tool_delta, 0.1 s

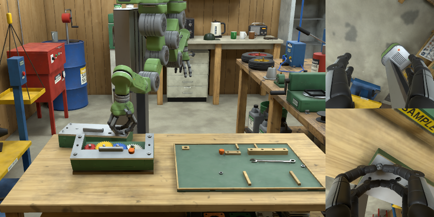R -176 567 1419, -5 99 11, -89 0 -46, 9, tips 19 -13 131, 18 12 131, -18 6 129, -18 -5 130. L 136 520 2381, 0 100 0, 41 0 -91, 126, tips 18 74 147, 18 -74 147, -18 -74 147, -18 74 147. Base. Camera 1498, 0 31 95, 100 0 0

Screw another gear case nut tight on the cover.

R500499501500500500499t500499500i500501500m500501500r500499500 L500500500500500500500 B500500500
